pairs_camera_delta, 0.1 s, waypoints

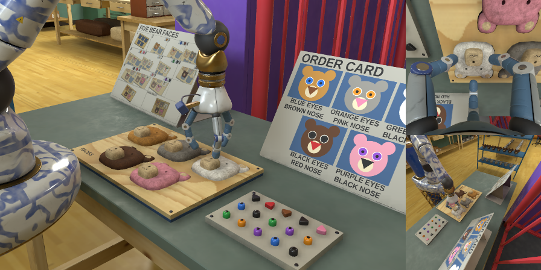R 20 25 988, 0 93 38, -24 -37 90, 62, tips 0 -39 147, 34 20 146, -33 19 146. Base. Camera 488, 0 -92 -38

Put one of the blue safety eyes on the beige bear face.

position x=+0 y=-14 z=-6 rotation rx=-0.1 ry=-0.1 rz=+0.2 thumb thumb_x=+0 thumb_y=+0 thumb_z=+0 index index_x=+1 index_y=+0 index_z=+0 middle middle_x=+0 middle_y=+0 middle_z=+0 | base forward=+0 left=+0 turn_left=+0.0
